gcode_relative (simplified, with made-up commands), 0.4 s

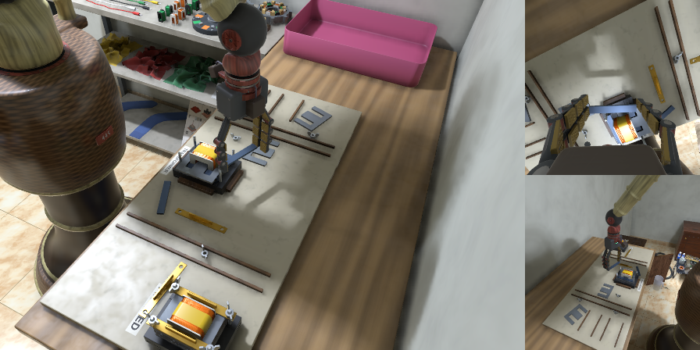R 605 2 120, 1 0 -100, -37 -93 0, 95. Base. Camera 875 -547 692, -26 64 -72, 91 41 4

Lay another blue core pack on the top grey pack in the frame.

G91 G1 X-52.3 Y-34.6 Z0.9 A0.4 B-0.1 C-37.6 S83.5
